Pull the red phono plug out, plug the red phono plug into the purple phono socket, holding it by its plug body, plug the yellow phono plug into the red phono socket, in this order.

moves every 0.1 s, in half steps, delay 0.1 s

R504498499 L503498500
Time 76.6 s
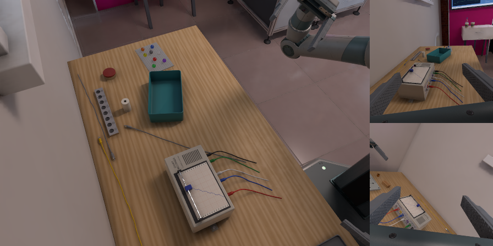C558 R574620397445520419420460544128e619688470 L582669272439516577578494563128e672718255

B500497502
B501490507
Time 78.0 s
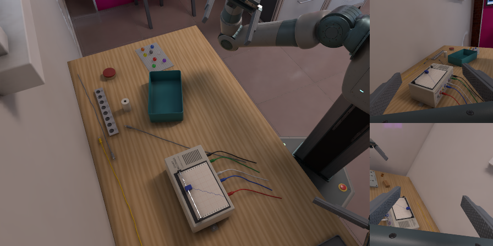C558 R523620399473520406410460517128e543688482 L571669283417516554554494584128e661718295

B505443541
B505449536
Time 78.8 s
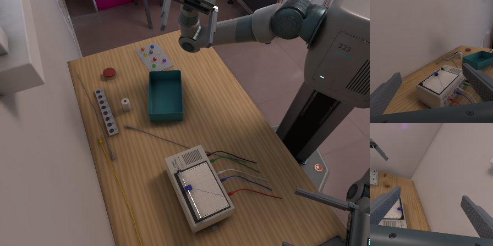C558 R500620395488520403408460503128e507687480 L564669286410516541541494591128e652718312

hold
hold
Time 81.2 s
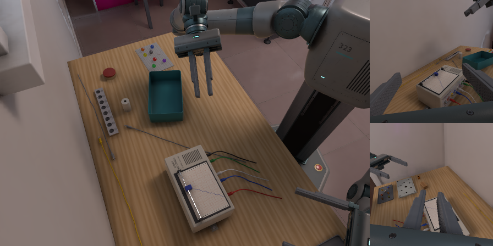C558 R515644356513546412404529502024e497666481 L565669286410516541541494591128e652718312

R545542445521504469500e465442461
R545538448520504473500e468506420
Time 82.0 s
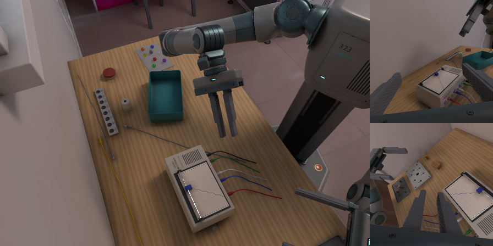C558 R534662335523567429420554525024e488669442 L565669286410516541541494591128e652718312

R576572451540520485500
R568570460538524492500
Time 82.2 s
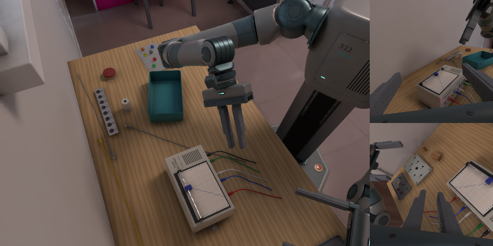C558 R540668330524573436425555536024e489671430 L565669286410516541541494591128e652718312

R559568467536528499500
R551570474537530504500
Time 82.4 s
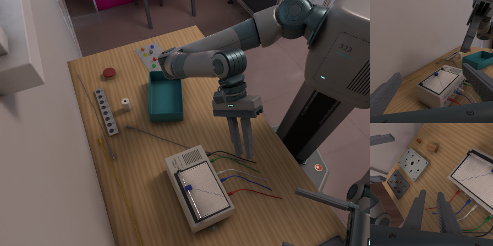C558 R545674327520580443428552547024e490671419 L565669286410516541541494591128e652718312

R543574477535530505500e523490396
R533580478535532508500e514470413
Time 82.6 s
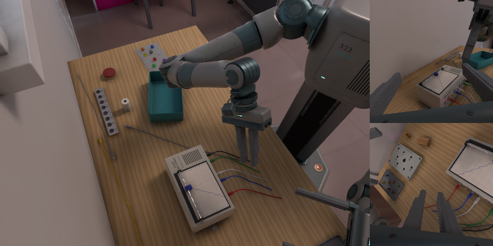C558 R549681325515586450433545558024e493672409 L565669286410516541541494591128e652718312

R513586479530534511500e504464439
R495594478522536518500e508472450
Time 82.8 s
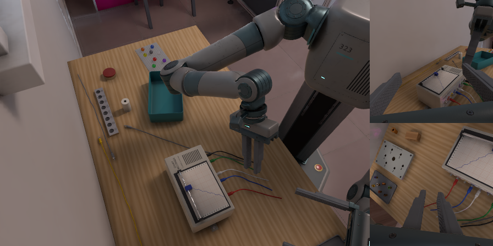C558 R551688323508590458438537569024e493668403 L565669286410516541541494591128e652718312

R480602482518538522500e508478460
R475604489516538523500e511484460
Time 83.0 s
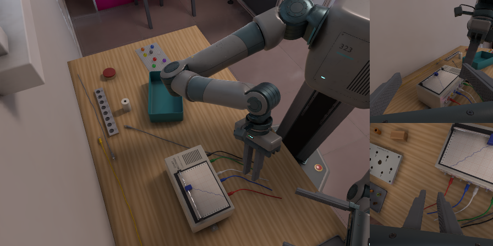C558 R549697321498593463444530577024e494666399 L565669286410516541541494591128e652718312

R479602499516534523500e511488463
R488594507512530521500e515494462
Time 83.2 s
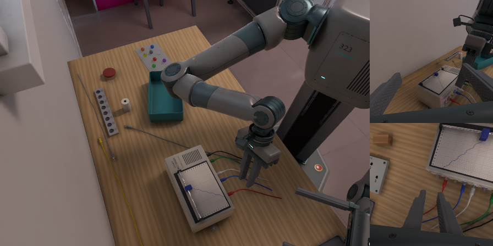C558 R547706320488594469451522584024e495665396 L565669286410516541541494591128e652718312

R493572511510524518500e512494467
R500550510506516511500e511496475
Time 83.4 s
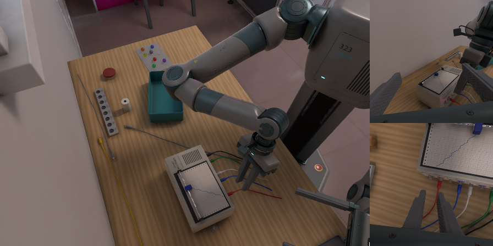C558 R546713321481594473456517588024e496665393 L565669286410516541541494591128e652718312

R501526507e507496486
R501510504503504503500e502496493
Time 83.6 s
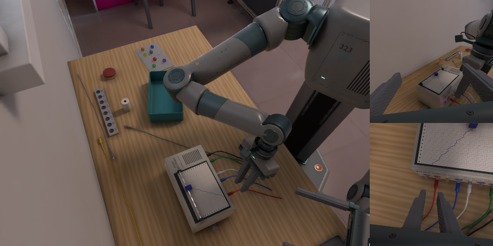C558 R546717322478594475459514590024e496664392 L565669286410516541541494591128e652718312

Re501494494
hold
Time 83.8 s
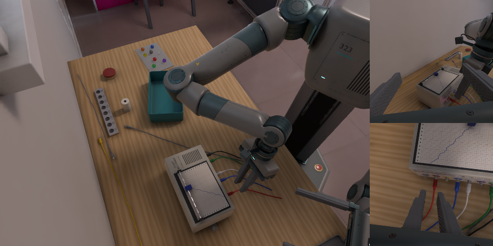C558 R546717322477594475460514591024e497664391 L565669286410516541541494591128e652718312

hold
hold
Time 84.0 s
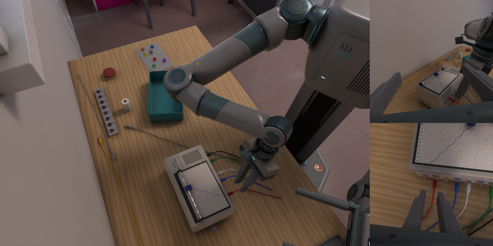C558 R546717322477594476460514591024e497663391 L565669286410516541541494591128e652718312

hold
hold
R503498503
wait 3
R500500500500500497500
R497504500502498493500
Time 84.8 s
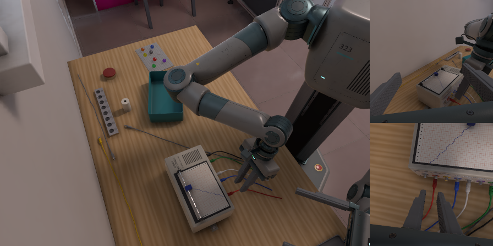C558 R546717322477594476460514590024e496664391 L565669286410516541541494591128e652718312

R490510498506498485500
R483516496509496480500
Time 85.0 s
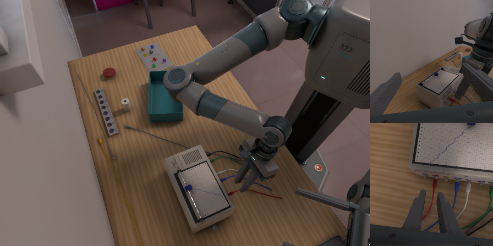C558 R546717322479595476459514590024e496664393 L565669286410516541541494591128e652718312

R478522495513496471500
R476526493515494467500
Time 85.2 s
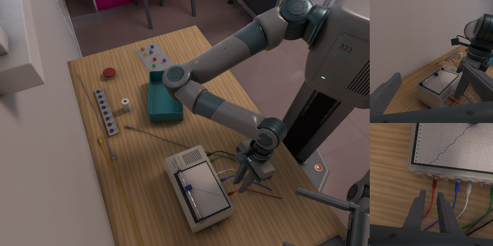C558 R544719321486597479459514590024e494664396 L565669286410516541541494591128e652718312

R479526494515496467500
R485526494511496473500
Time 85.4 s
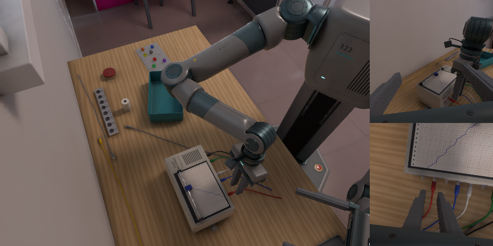C558 R542721321496599483459513590024e493665399 L565669286410516541541494591128e652718312

R491530495506498482500
R492534494
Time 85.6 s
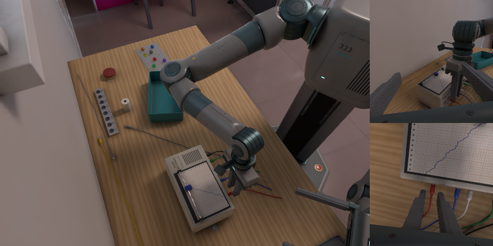C558 R540724320505599487460514590024e493666401 L565669286410516541541494591128e652718312

R498534494
R499530496
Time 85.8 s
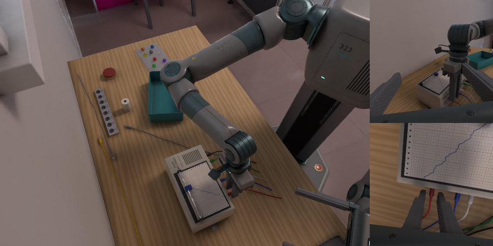C558 R540727319506599487460514590024e494667401 L565669286410516541541494591128e652718312

R502520496
hold
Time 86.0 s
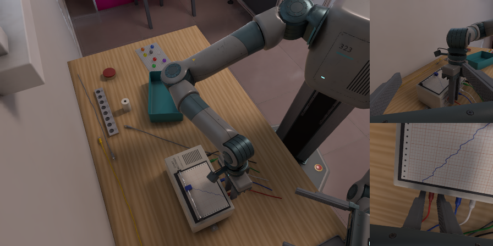C558 R540729319506599487460514590024e494669401 L565669286410516541541494591128e652718312

R501502502
hold
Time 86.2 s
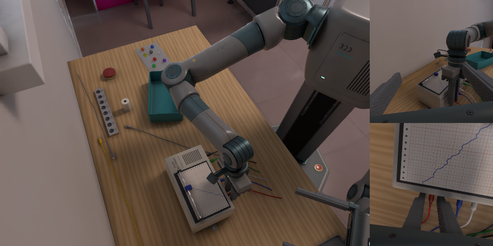C558 R540730319506599487460514590024e494669401 L565669286410516541541494591128e652718312

hold
R501498502500500500476
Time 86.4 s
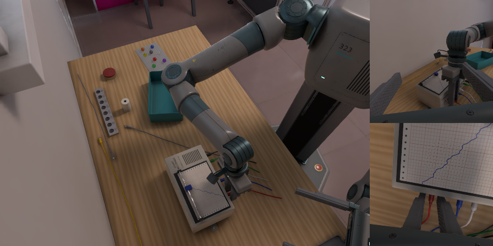C558 R540730319506599487460514590024e494669401 L565669286410516541541494591128e652718312

hold
hold
